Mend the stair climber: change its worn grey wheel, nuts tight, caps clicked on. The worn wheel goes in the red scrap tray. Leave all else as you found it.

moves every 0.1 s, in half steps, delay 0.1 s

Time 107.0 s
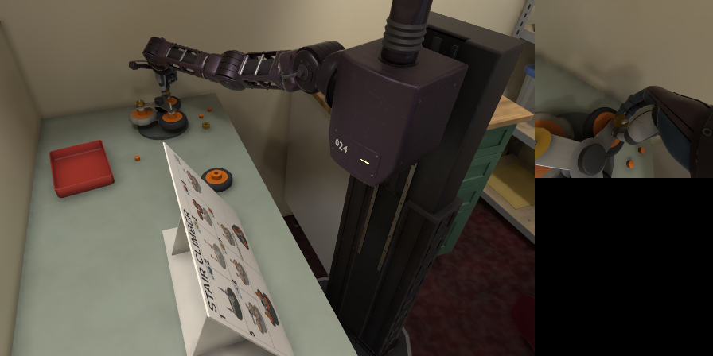C540 R415659549500600500486500599018t514525604i520555605m505556605r492534553l482533548e480615495

R506498500500388500500r500500498l500500498
R503498500500382500500r500500498l500500498
R503496500501388501500m500492497r500500498l500500498
R503496500500398503500
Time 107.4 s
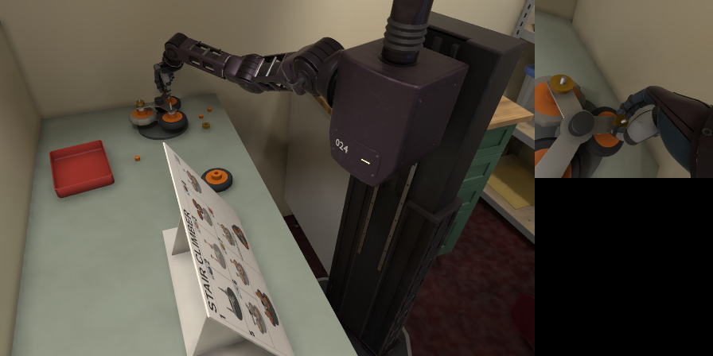C540 R415659549501600499424501565018t516525604i520555605m505556605r492534551l482533546e491619501

R500496500500430503500t498517494r499500498l500501498
R501496499500466503500
hold
R501496499t496518493r500501499l500501499
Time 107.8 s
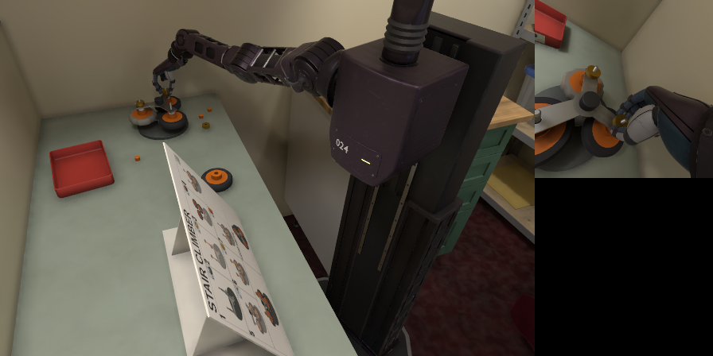C540 R415658549500600500402500521018t516525604i520555605m505556605r492534549l482534543e488612502

hold
hold
Rt498512496i499495498m500495498
R501496499500506500500t500503500i500499500m500499500
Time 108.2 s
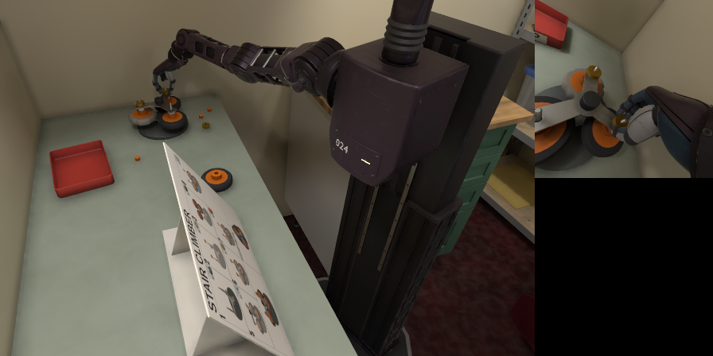C540 R415658549500600500402500521018t516525604i520555605m505556605r492535548l482535543e488612502

R501496499500534500500t500499500i500502500m500501500
R501498499501568499500t500497500i500504500m500504500
R502498496501590499500
R500498494500606500500t500498500i500502500
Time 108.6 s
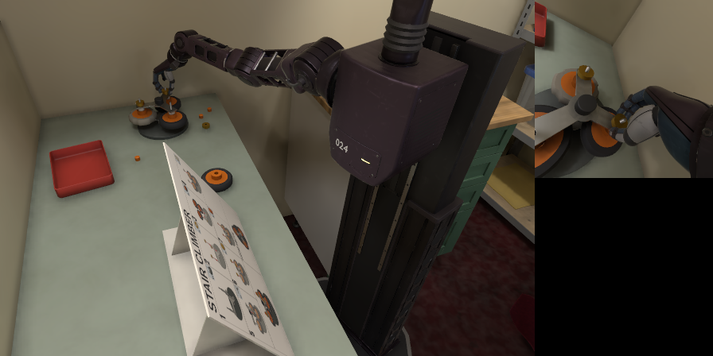C540 R415658550501600500409501542023t516522604i521558605m505558605r492535548l482535543e491616502

R500498494500614503500t497504500i499496500m500496500r500499508l500498508
R499498496501608501500
R499498496500598500500i500496500m500496500
R500498497500582500500t500504499i500499500m500499500l500500501
